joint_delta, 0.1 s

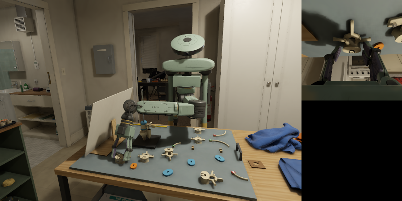R joints -20 96 85 91 113 82 114, 847 -257 901, 52 -6 -85, 11 99 0, 62. Torso joints 617. Base. Camera 1514 111 1355, -93 -28 -24, -28 96 -4

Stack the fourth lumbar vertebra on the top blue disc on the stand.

R500500500499500500500479
